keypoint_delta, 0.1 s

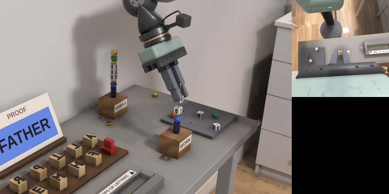R 95 428 978, 43 85 -29, -56 0 -83, 14. Camera 572, 2 41 91, 100 -5 0

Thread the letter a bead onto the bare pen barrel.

R500512500498500496503500504
